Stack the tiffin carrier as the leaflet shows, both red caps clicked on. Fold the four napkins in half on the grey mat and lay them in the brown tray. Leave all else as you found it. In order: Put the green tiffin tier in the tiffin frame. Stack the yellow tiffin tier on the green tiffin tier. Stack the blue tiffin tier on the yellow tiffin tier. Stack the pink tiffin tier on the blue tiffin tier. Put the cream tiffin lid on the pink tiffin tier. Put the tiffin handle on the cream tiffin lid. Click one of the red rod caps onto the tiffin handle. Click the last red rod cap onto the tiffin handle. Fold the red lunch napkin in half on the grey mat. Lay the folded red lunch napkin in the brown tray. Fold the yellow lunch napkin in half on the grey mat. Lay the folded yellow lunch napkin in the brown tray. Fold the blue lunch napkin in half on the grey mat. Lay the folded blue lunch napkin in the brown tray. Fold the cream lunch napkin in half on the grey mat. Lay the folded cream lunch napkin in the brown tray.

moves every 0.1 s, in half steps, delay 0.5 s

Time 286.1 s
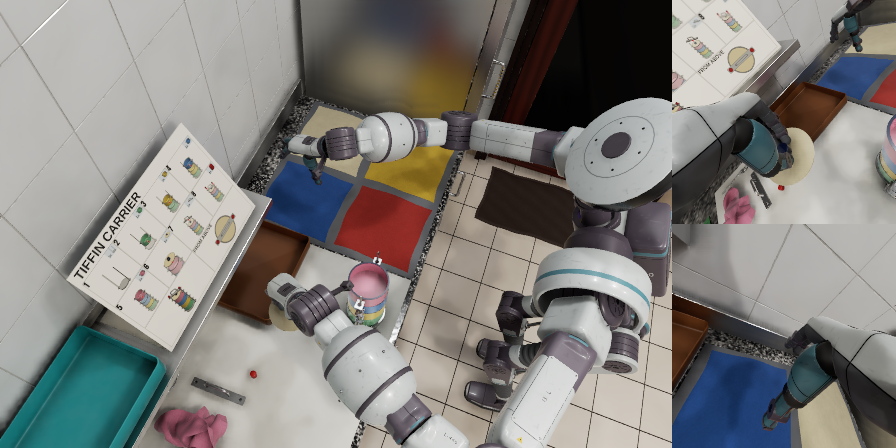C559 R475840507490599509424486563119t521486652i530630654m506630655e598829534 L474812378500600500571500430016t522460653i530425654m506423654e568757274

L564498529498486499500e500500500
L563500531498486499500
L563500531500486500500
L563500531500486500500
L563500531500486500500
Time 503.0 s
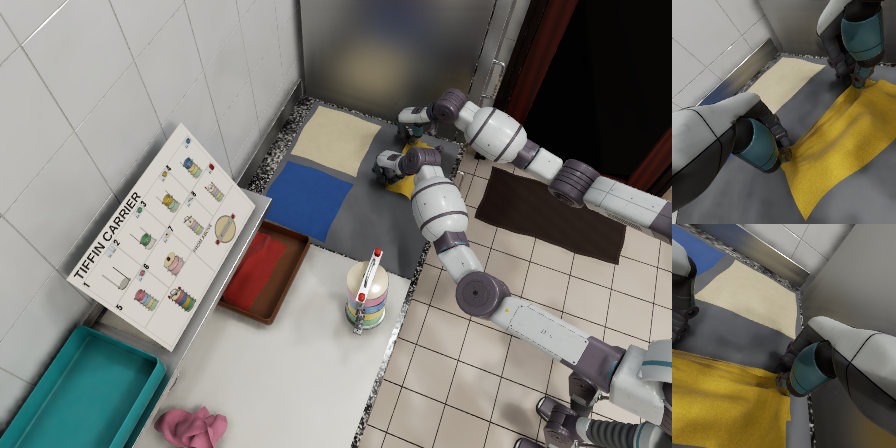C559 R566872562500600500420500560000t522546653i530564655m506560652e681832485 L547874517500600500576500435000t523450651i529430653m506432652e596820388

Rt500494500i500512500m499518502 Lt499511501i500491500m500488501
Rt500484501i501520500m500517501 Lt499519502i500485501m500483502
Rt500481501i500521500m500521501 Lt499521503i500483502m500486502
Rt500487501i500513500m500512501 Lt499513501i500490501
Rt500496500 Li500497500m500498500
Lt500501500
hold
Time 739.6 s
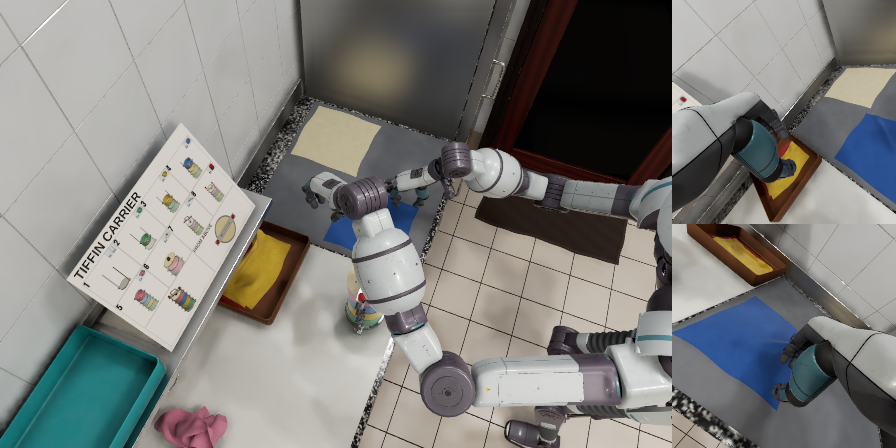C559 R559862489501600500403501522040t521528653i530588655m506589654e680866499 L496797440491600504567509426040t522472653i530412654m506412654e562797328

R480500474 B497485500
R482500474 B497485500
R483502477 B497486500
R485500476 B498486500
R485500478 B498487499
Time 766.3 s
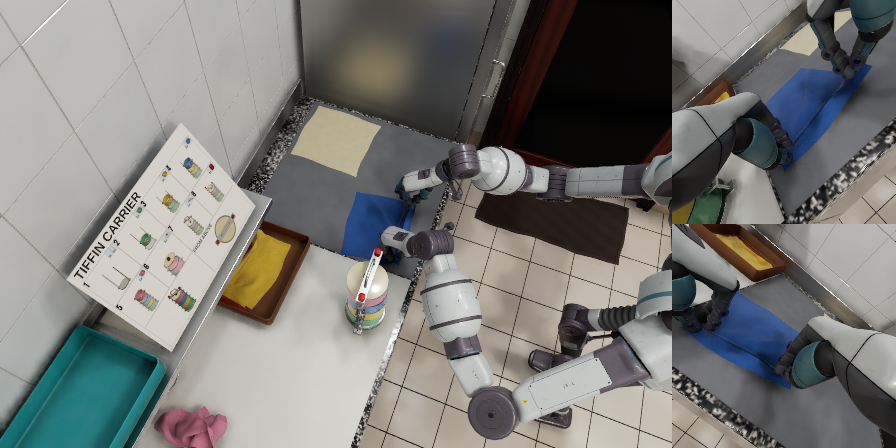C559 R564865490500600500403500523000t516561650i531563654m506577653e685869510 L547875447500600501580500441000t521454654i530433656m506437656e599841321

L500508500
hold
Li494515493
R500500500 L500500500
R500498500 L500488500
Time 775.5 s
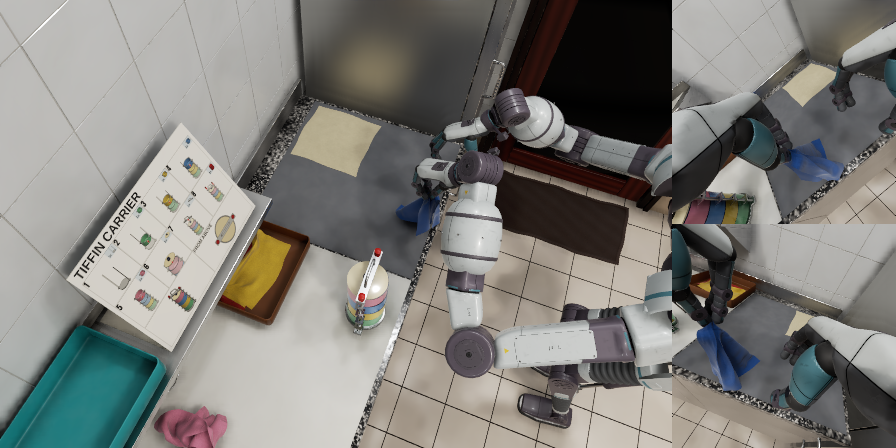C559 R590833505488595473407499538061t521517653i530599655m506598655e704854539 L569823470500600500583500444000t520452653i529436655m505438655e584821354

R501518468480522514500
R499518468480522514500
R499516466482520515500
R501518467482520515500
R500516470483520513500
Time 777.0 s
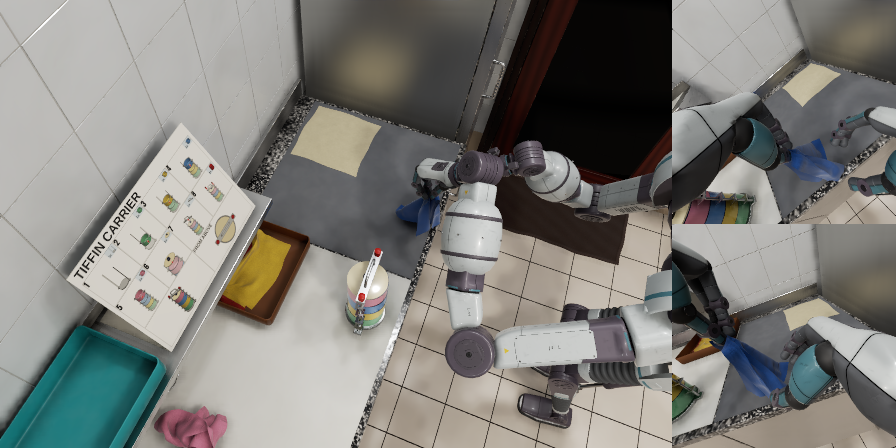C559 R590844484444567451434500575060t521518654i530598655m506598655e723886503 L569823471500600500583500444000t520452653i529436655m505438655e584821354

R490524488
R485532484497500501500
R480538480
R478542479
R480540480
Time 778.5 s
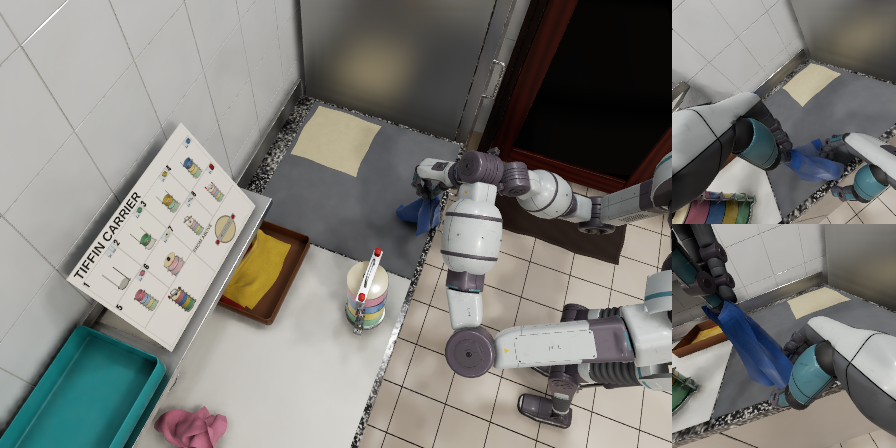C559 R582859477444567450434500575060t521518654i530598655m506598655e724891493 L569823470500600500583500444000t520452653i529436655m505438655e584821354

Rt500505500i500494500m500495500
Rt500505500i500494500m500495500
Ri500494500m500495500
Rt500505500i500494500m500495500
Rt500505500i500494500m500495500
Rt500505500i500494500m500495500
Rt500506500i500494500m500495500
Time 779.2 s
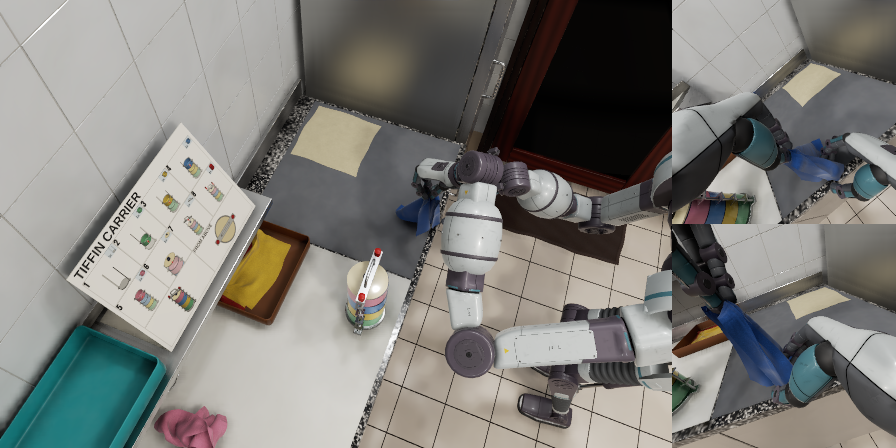C559 R582859477444567450434500575047t522524654i530591655m506592655e724891493 L569823470500600500583500444000t520452653i529436655m505438655e584821354

Rt500506500i500494500m500495500
Rt500506500i500494500m500495500
Rt500506500i500494500m500495500
Rt500506500i500493500m500495500
Rt499506500i500493500m500495500
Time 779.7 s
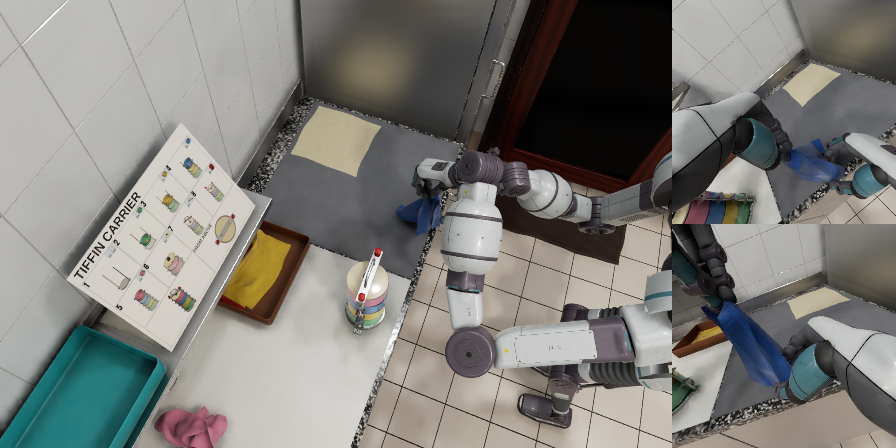C559 R582859477444567450434500575032t522531654i530582655m506584655e724891493 L569823470500600500583500444000t520452653i529436655m505438655e584821354

Rt499506500i500493500m500495500
Rt500506500i500493500m500495500
Rt500506499i500493499m500495500
Rt500507500i500493499m500495500
Rm500495500
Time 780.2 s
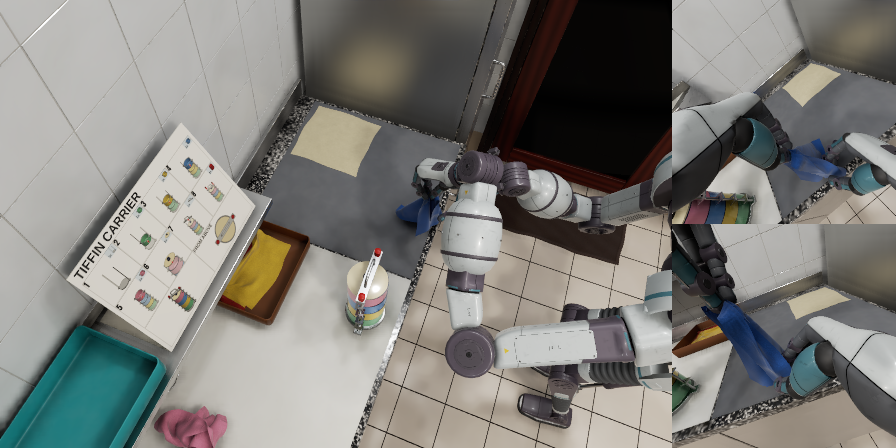C559 R582859477444567450434500575014t522540654i530573655m506576655e724891493 L569823470500600500583500444000t520452653i529436655m505438655e584821354

Rt500507500m500494500
Rt500503499m500494500
Rm500493499
Rt501512496i500492497m500497498
Rt502522493i499487495m500496496
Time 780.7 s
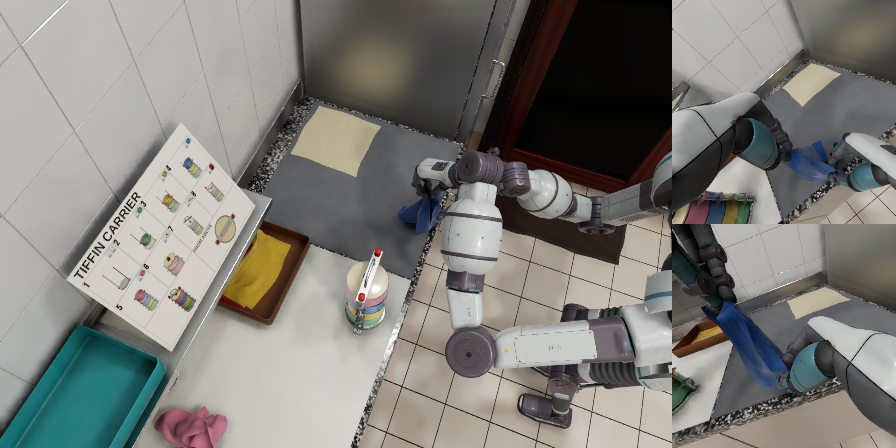C559 R582859477444567450434500575000t521546654i530565656m506569655e724891493 L569823470500600500583500444000t520452653i529436655m505438655e584821354

Rt503530489i499482492m501494495
Rt504531489i498481492m501492496
Rt504530489
hold
Ri501481492
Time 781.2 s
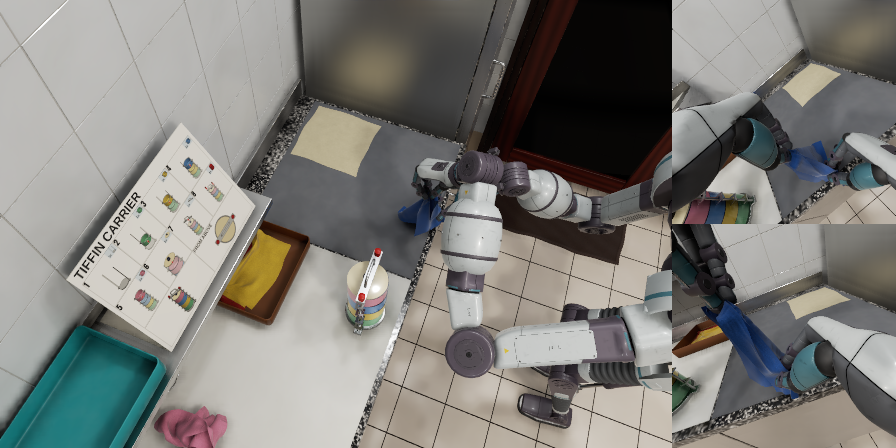C559 R582859477444567450434500575000t521546655i530564655m506564655e724891493 L569823470500600500583500444000t520452653i529436655m505438655e584821354

hold
R500502500
hold
hold
hold
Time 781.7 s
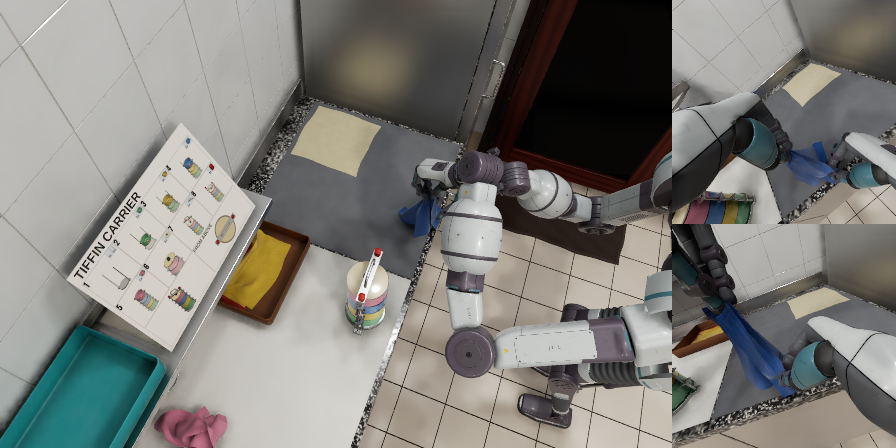C559 R582859477444567450434500575000t517549654i526564655m506566655e724891493 L569823470500600500583500444000t520452653i529436655m505438655e584822354

hold
hold
hold
hold
R501498504504496499500
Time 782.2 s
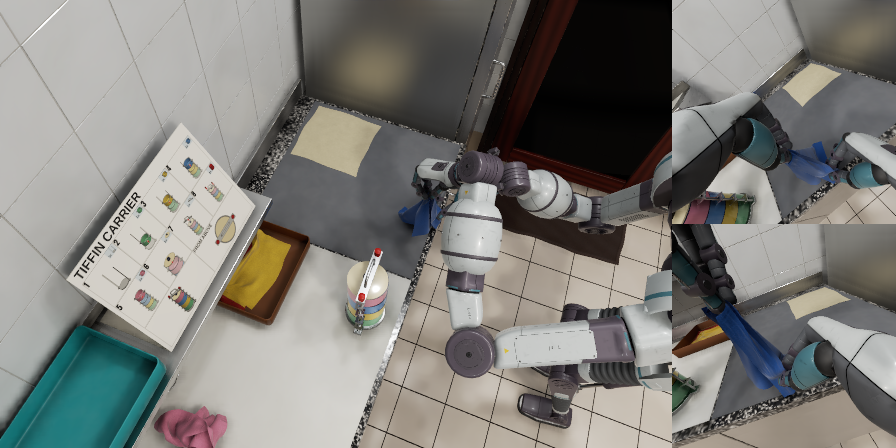C559 R582859477444567450434500575000t516549654i526564655m506566655e724891493 L569823470500600500583500444000t520452653i529436655m505438655e584822354

R501494509507494498500 L498498499
R502490513510492497500 L498498499499502502500
R501490515510492495500 L498498499
R502488518513490494500 L499498497501502503500
R502488518513490494500 L499500497502502501500
R503486520513490494500 L497500497500504500500
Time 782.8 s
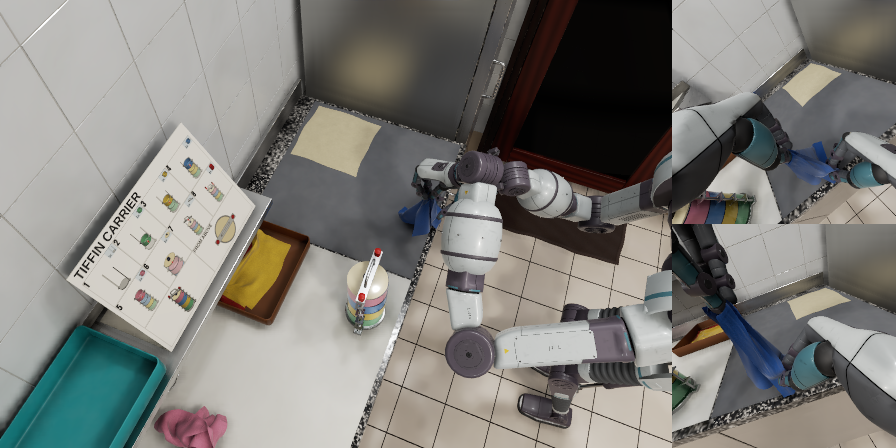C559 R582858477445568451433499574000t516549654i526564655m506566655e724890494 L569823470500600500583500444000t520452653i529436655m505438655e584822354

R503484522515488495500e488470551 L497500497500504500500
R502480524515488495500e486466557 L496498499501504503500
R501478526515488493500e485466554 L498500499
R503474527517488493500 L499500497501502503500
R503470529517486493500 L497498497501502503500
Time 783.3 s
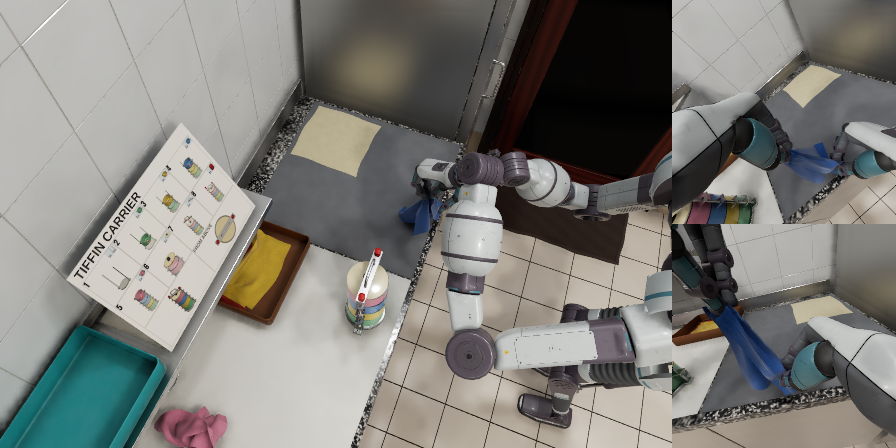C559 R583856482452575454427495568000t516549654i526564655m506566655e722886503 L568822470499600501582502442000t520452653i529436655m505438655e584821353

R503470527517486493500 L497500497499504502500
R501468528517486493500 L497500497499504502500
R499466525518486492500 L497498497501504503500
R499464527518486492500 L497498497
R498462525518486492500 L497498497502504501500
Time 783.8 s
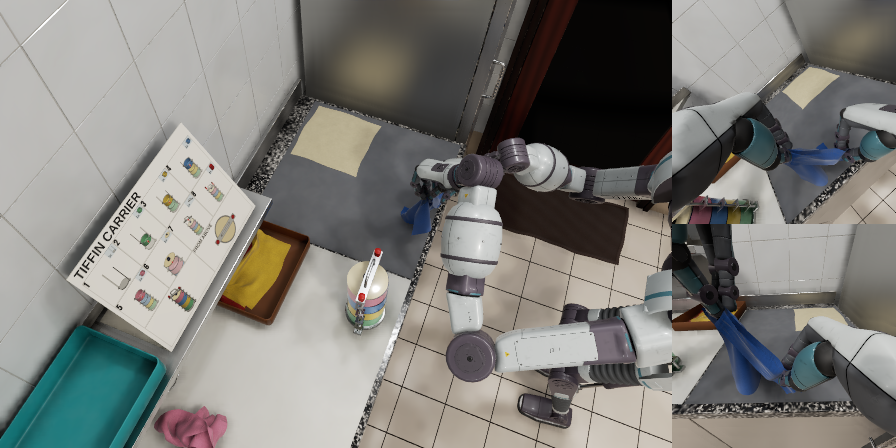C559 R584851488460583461420490559000t516549654i526564655m506566655e718878515 L567822470497600501580503440000t520452653i529436655m505438655e584821351

R498460525517486493500 L497500497499504502500
R495458520517486493500 L497500497499504502500
R496460518518486492500 L499500497501504503500
R494462517518486492500 L499498497
R493462514517486493500 L497498497501502503500
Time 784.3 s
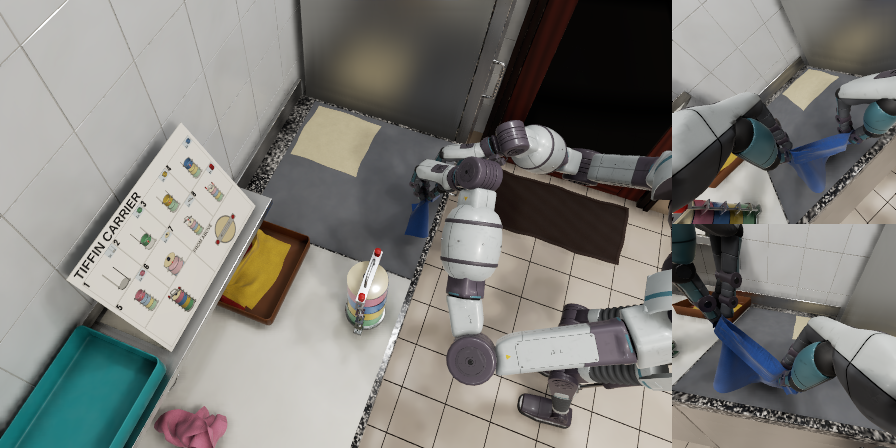C559 R584843495470591470413487547000t516549654i526564655m506566655e712868527 L567822469495600502578505438000t520452653i529436655m505438655e584821349

R494462511517486493500 L497498497501504503500
R494464511517488493500
R493466508515488495500 L497500497
R492470506515488495500 L497500497499502502500
R494472506515490495500 L497500497499504502500
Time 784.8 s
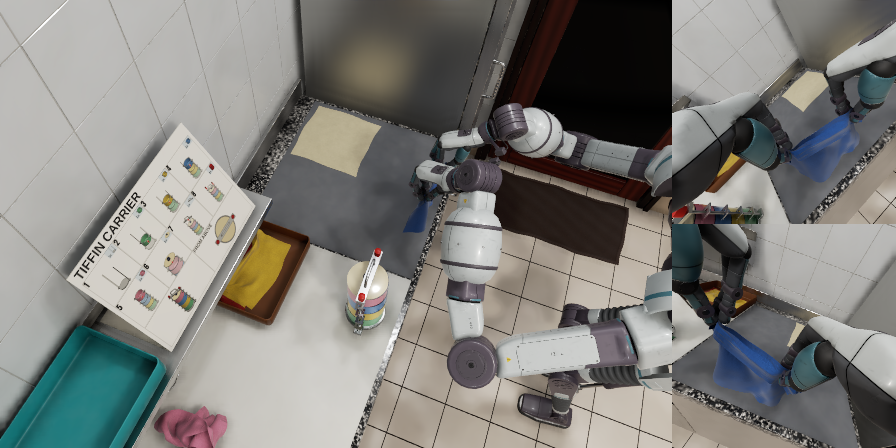C559 R584833501479596482407487534000t516549654i526564655m506566655e704857536 L566821468493600503576507435000t520452653i529436655m505438655e584822347

R494472506515490495500 L499500497501504503500
R494476504512490496500 L497500497
R495478502510492495500
R495482502510492495500 L497500497499502502500
R495484502508494496500 L497500497
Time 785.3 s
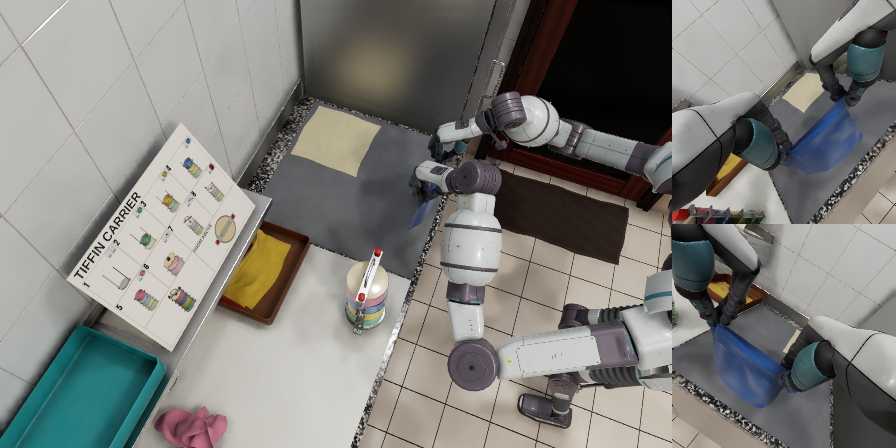C559 R582825503486599494403487522000t516549654i526564655m506566655e696847541 L565821468492600503574508433000t520452653i529436655m505438655e584822346

R499492504505496498500
R501496503
hold
hold
hold
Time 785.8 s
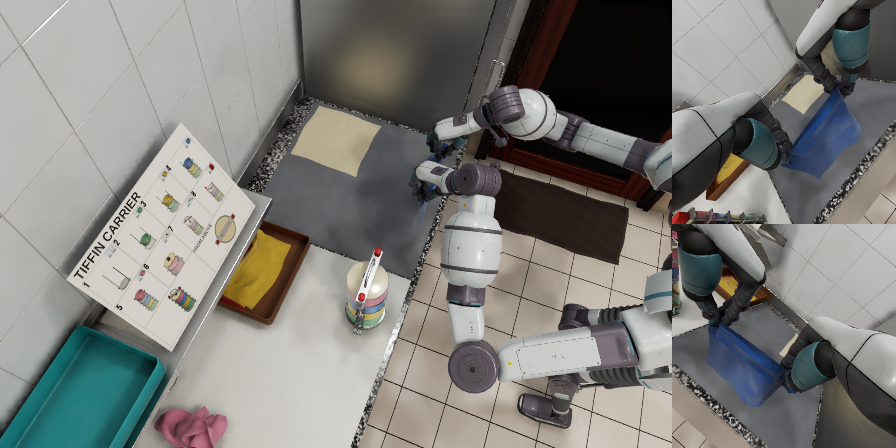C559 R581819504490599503401490513000t516549654i526564655m506566655e690840543 L565821467490599504573510432000t520452653i529436655m505438655e585822345

hold
hold
hold
hold
hold
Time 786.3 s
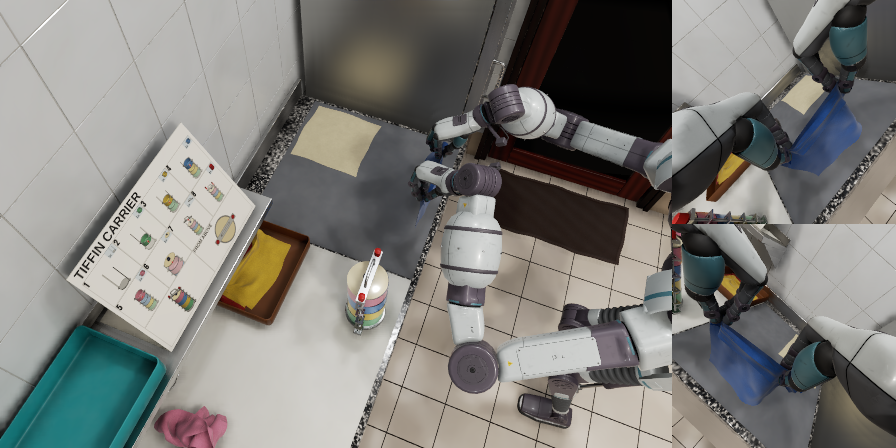C559 R581818504491599505401490512000t516549654i526564655m506566655e689839543 L565821467490599504573510432000t520452653i529436655m505438655e585822345

hold
Rt507525491i503482493m500492496
Rt507520494i503486495m500493497
Rt506516495i502488496m500495497
Rt505513497i500490497m501496498
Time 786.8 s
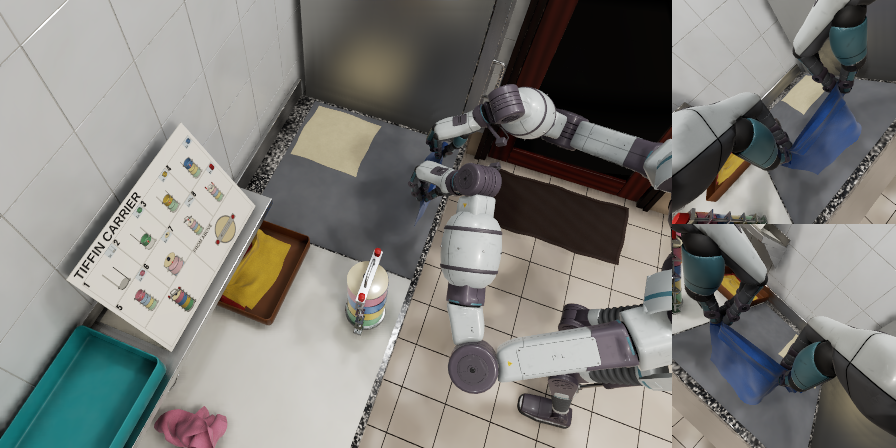C559 R581818504491599505401490512000t516549654i526564655m506566655e689839543 L565821467490599504573510432000t520452653i529436655m505438655e585822345

Rt504511497i500491497
Rt504510497i500492497m501497498
Rt503509498i499493498
Rt503508498i499494498m500497499
hold
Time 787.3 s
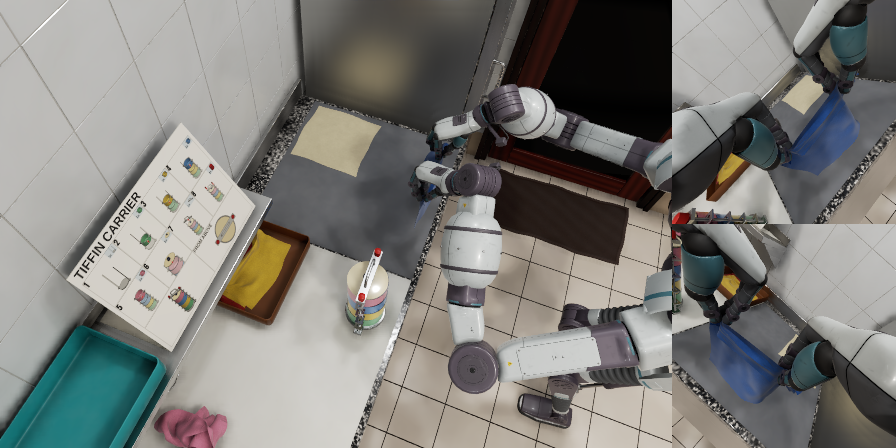C559 R581818504491599505401490512000t518550654i530564655m505566655e689839543 L565821467490599504573510432000t520452653i529436655m505438655e585822345

R499500502i499494498
Rt503507498
hold
hold
Rm500498499
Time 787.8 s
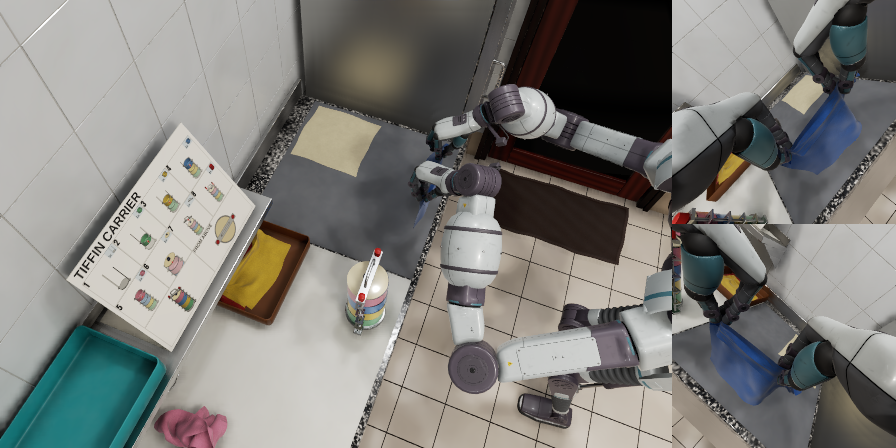C559 R581818504491599505401490512000t518549654i531564655m506566655e689839543 L565821467490599504573510432000t520452653i529436655m505438655e585822345

hold
hold
hold
hold
Rt503507498
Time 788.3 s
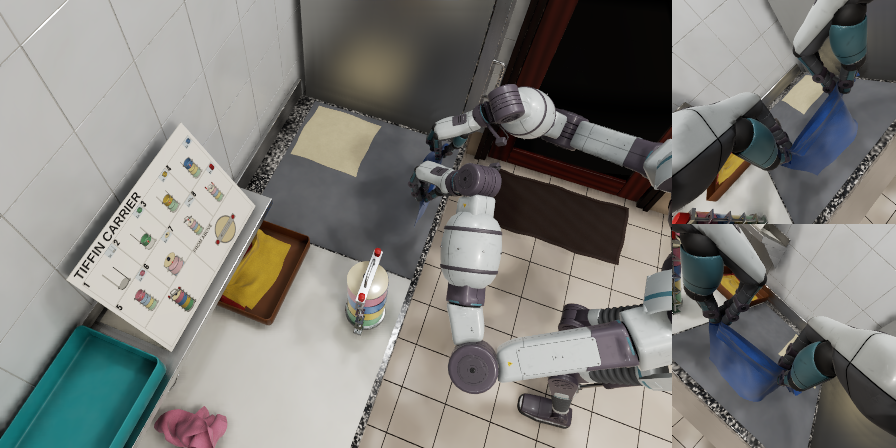C559 R581818504491599505401490512000t519549654i531564655m506566655e689839543 L565821467490599504573510432000t520452653i529436655m505438655e585822344

hold
hold
hold
hold
hold
hold
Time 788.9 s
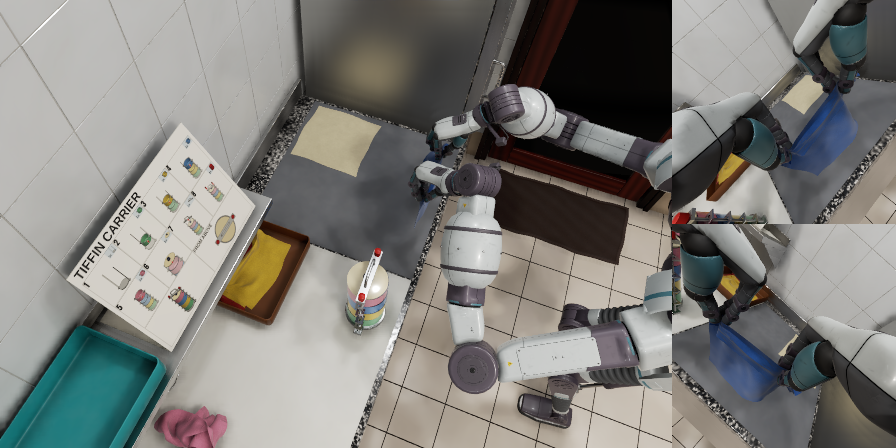C559 R581818504491599505401490512000t519549654i531564655m506566655e689839543 L565821467490599504573510432000t520452653i529436655m505438655e585822344

hold
hold
hold
hold
R501502503
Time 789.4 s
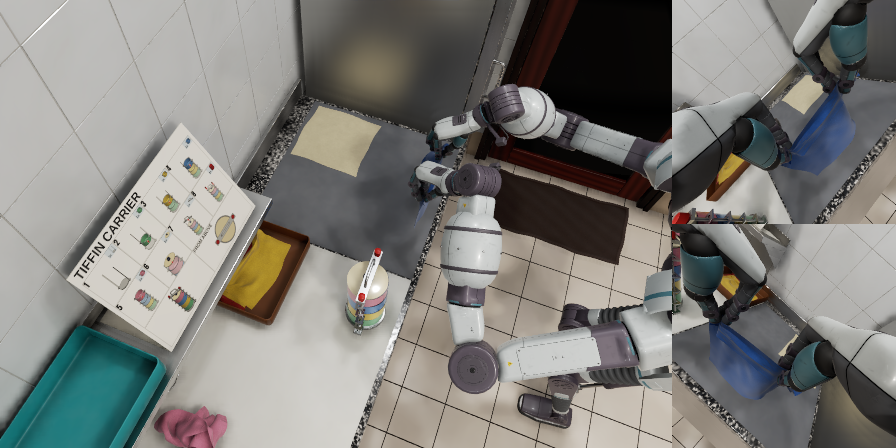C559 R581818504491599505401490512000t519549654i531564655m506566655e689839543 L565821467490599504573510432000t520452653i529436655m505438655e585822344

R502502505i499495498
R504500508
R503500510t503506499
R503500510
R503500510
R503500510
R503500510
R503500510
Li500518492
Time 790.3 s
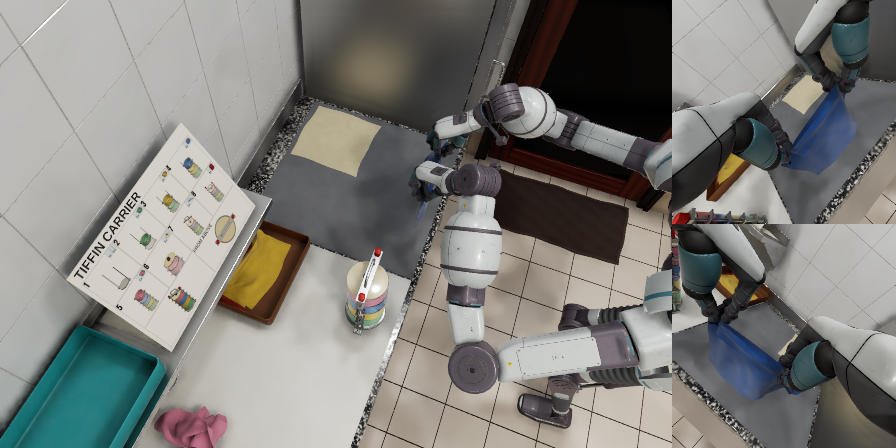C559 R581818505491599505401490512000t520549654i530566656m506566655e690839544 L565821467490599504573510432000t520452653i529436655m505438655e585822345

hold
R500500500 L500500500500500500500
hold
hold
hold
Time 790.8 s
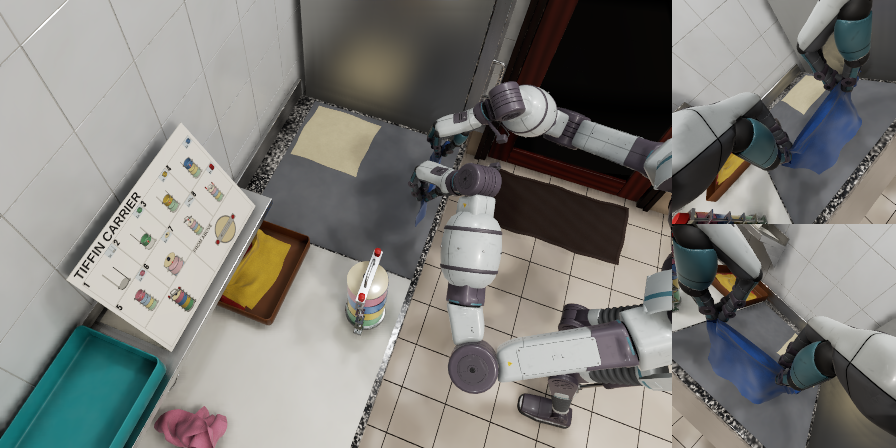C559 R582818506491599504401490512000t522549655i530567656m506565655e691839544 L565821467490599504573510432000t520452653i529436655m505438655e585822345

hold
hold
hold
hold
hold
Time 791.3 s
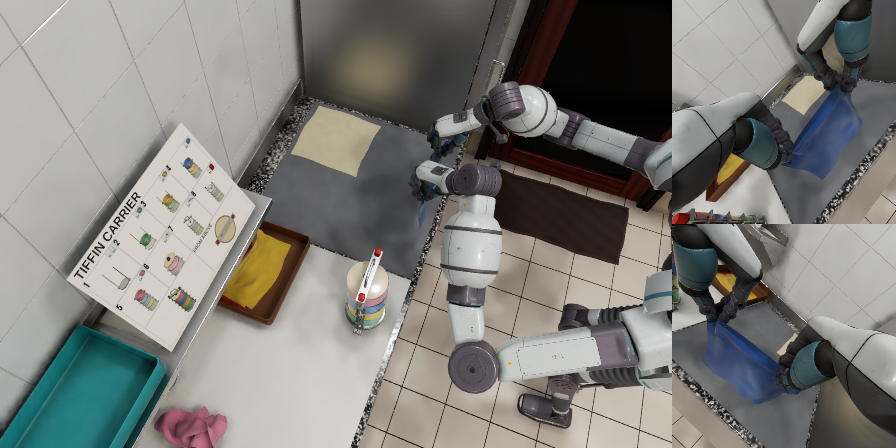C559 R582818506491599505401490512000t522549655i530567656m506565655e691839544 L565821467490599504573510432000t521452653i531436655m506438655e585822345

hold
hold
hold
R501500503
R502500505
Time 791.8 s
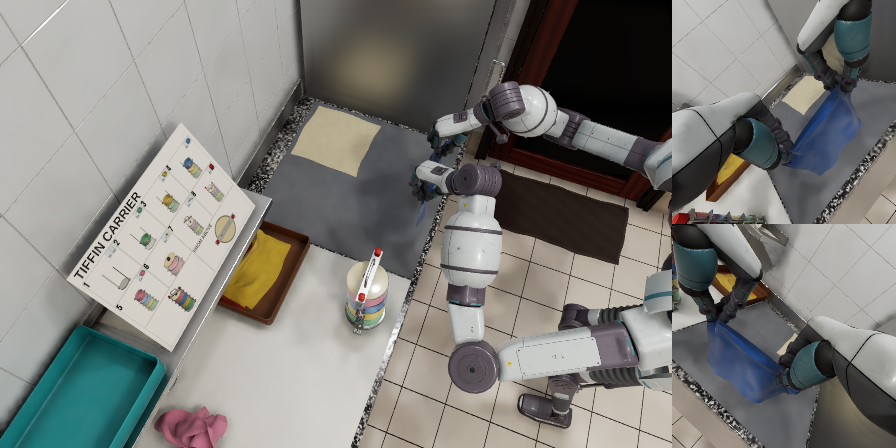C559 R582818506491599505401490512000t522549655i530567656m506565655e691839544 L565821467490599504573510432000t521452653i531436655m506438655e585822345

R504500508
R503498510
R504498512
R504498512
R504500512
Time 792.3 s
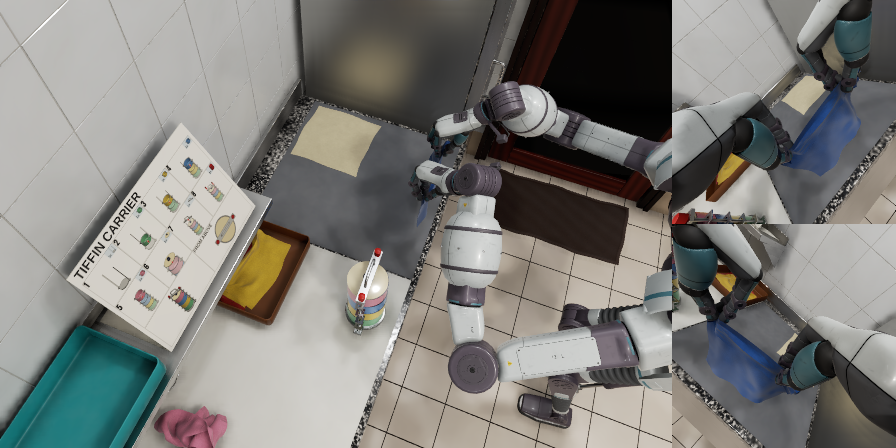C559 R582818506491599505401490512000t522549655i530567656m506565655e691839544 L565821467490599504572510432000t521452653i531436655m506438655e585822345

R500500500 L500500500500500500500
Rt498506498
hold
hold
hold
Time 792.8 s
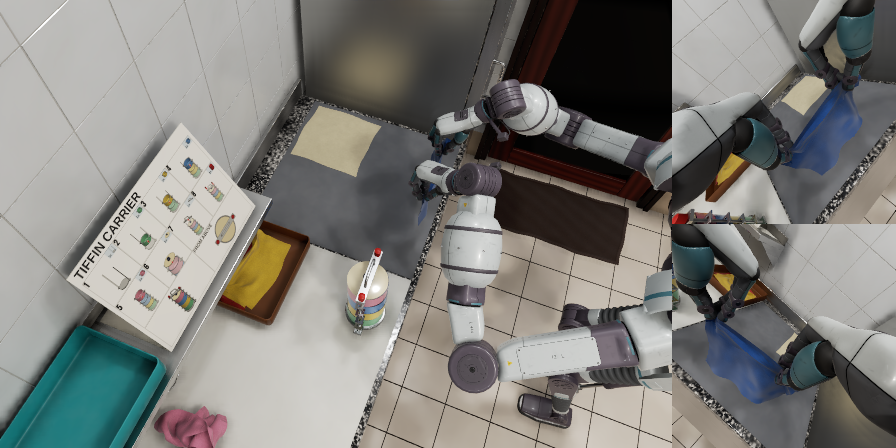C559 R582818508491599504401490512000t523548655i530568656m506565655e692838545 L565821468490599505572510432000t521452653i531435655m506438655e585822345

hold
hold
hold
hold
hold
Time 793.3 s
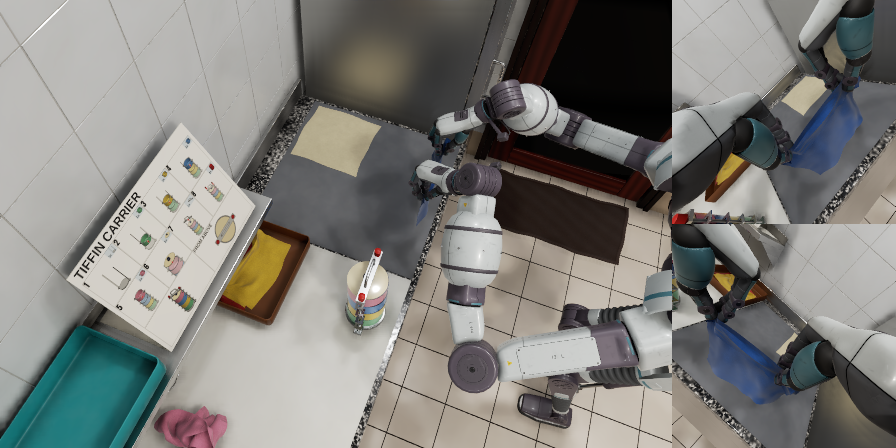C559 R582818508491599504401490512000t523548655i530567656m506565655e691838545 L565821468490599505573510432000t521452653i531436655m506438655e585822345

hold
hold
hold
R502504505 L501502503
R506506508500502500500t499512497i499489497m500497499 L506502506500502500500
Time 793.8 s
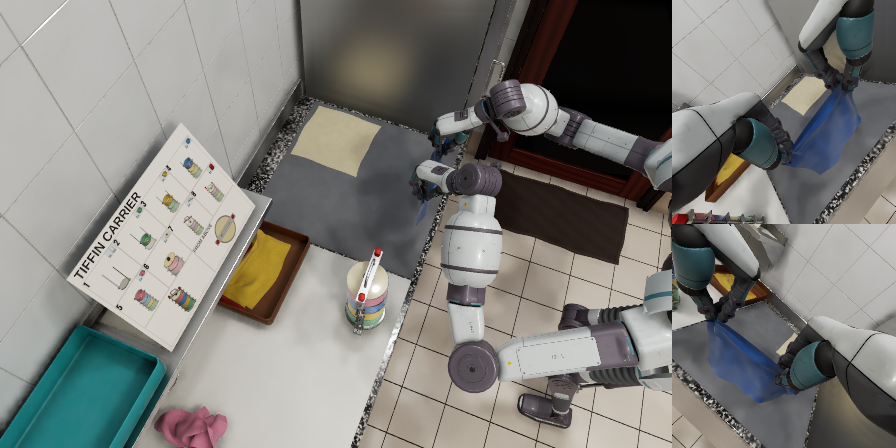C559 R582818508491599504401490512000t523548655i530567656m506565655e691838545 L565821468490599505572510432000t521452653i531436655m506438655e585822345

R510508512500504500500t499519493i499484494m501495497 L511504510500504500500
R514508514500506500500t501528489i499479492m501492496 L515506516498506499500
R517512517499508502500t501529488i499478491 L519508519497506501500
R519512517497508501500i498478491 L522506523497506501500
R520512520498508499500 L524506523499506502500
R520512520500508500500i492482493 L521506524500506500500
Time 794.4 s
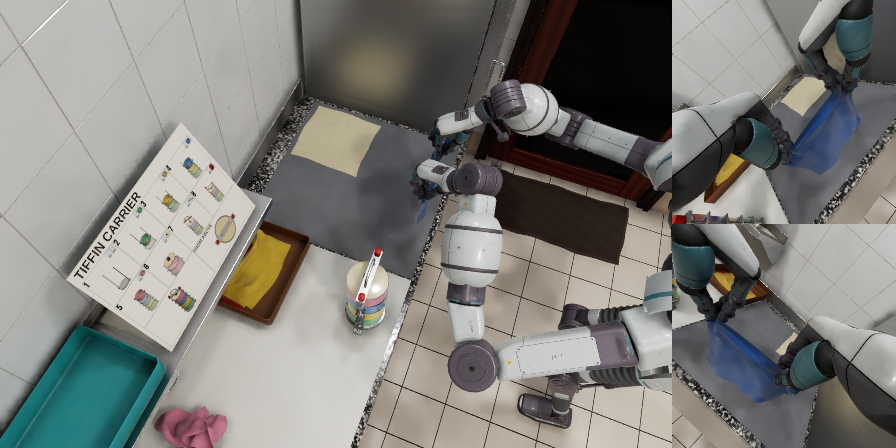C559 R583819508491599505401490513000t523548655i530567656m506565655e692839545 L566821469491599505572510431000t521452653i531436655m506438655e585822346

R520514520500508500500i490484493 L522508523498508499500
R519512517499508502500 L522508523498508499500
R519510517497508501500i493483493 L522506523
R517510517498506499500i500479491 L519508519500506500500
R512506513500504500500 L514504514
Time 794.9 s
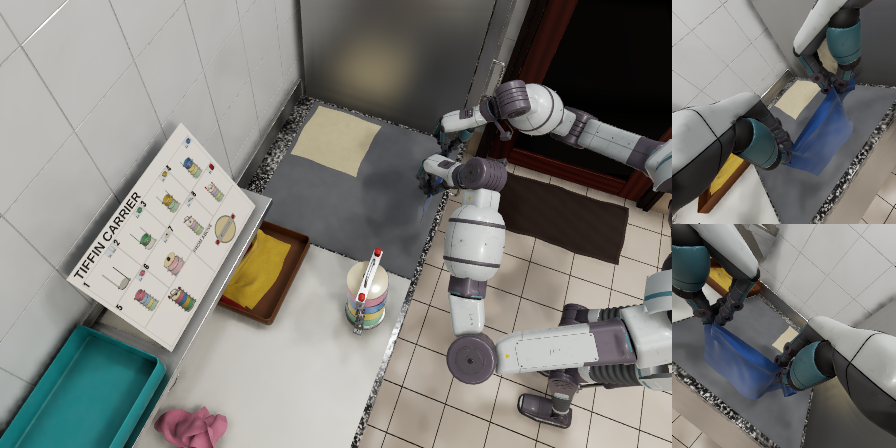C559 R587821513491599504402490519000t523551654i538562655m506564654e698840546 L571822474490599505568510428000t521452653i531436655m506438655e585823350

R508506507500504500500 L509504510500504500500
R503504503500502500500t503526490i495481492
hold
hold
hold
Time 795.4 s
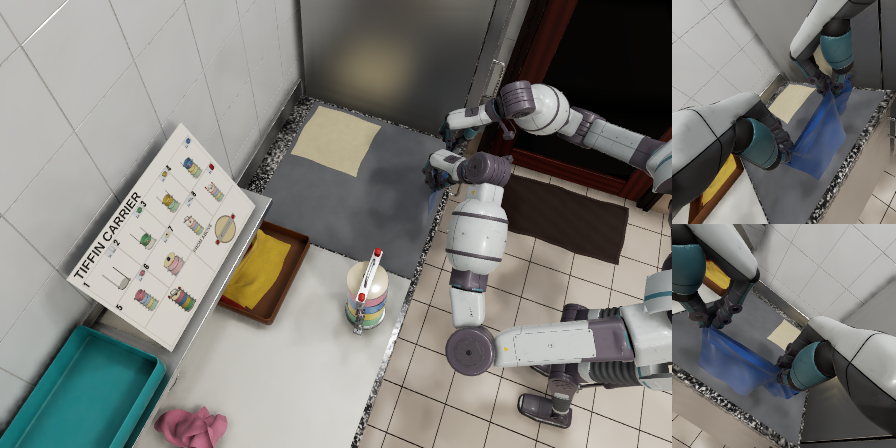C559 R592824517490599504404490525000t521551654i533564655m506564655e704842548 L576824480490599504564510424000t521452653i531436655m506438655e585824355

hold
hold
hold
hold
hold
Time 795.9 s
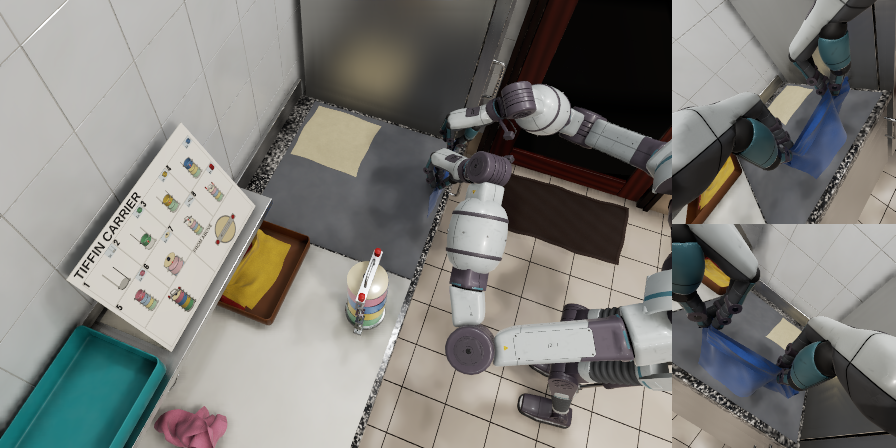C559 R592825517490599504404489526000t521551654i533564655m506565655e706842548 L577825481490599504563510423000t521452653i531436655m506438655e585824356

hold
hold
hold
hold
hold
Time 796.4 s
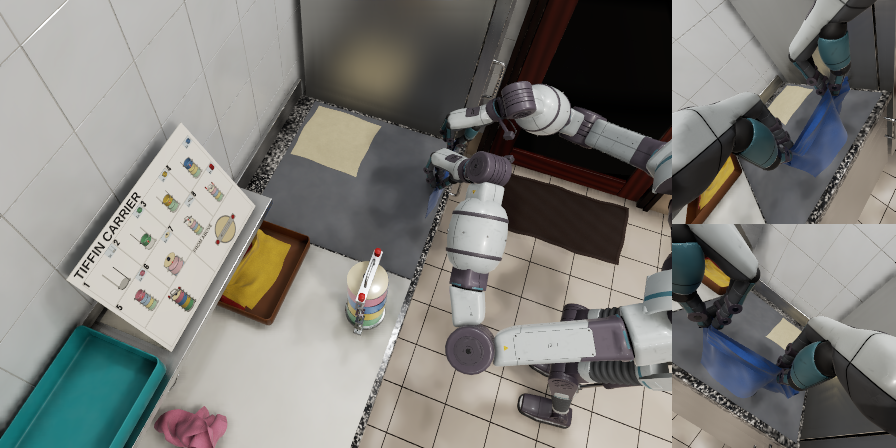C559 R592825517490599504404489526000t521551654i533564655m506565655e706842548 L577825481490599505563510423000t521452653i531436655m506438655e585824356

hold
hold
hold
hold
hold
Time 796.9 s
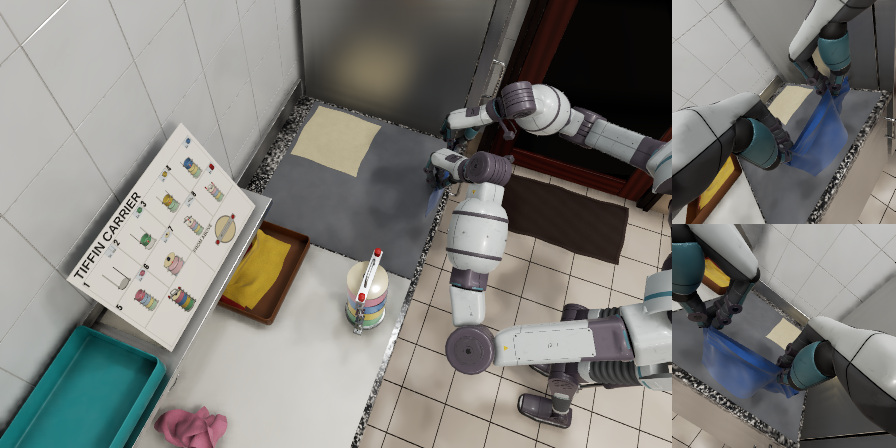C559 R592825517490599504404489526000t521551654i533564655m506565655e706842548 L577825481490599505563510423000t521452653i531436655m506438655e585824356

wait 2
R499504497497502501500 L498498499
R498510493492506504500 L496498499498498499500
R497514490490508505500 L493496495498496499500
R497516490487508506500 L493496495500496500500
R496518488487508506500 L493494495500494500500
R497522486485508507500 L493496495499494497500
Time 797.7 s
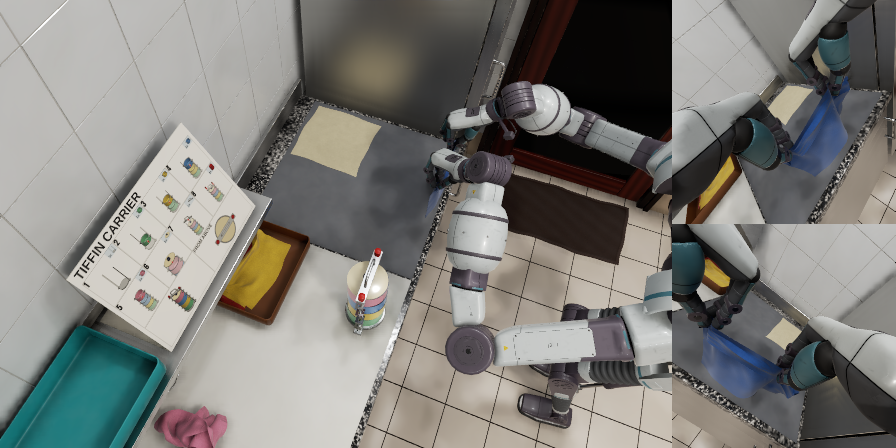C559 R592825517490599504404489526000t521551654i533564655m506565655e706842548 L577825481490599505563510423000t521452653i531436655m506438655e585824356

R495524483485510507500 L491494495499494497500
R495526483484512509500 L489494494501494498500
R493528478482512508500 L489494494500494500500
R494530476482512508500 L489494494500494500500e495490496
R492528476482512508500 L489494494498494499500
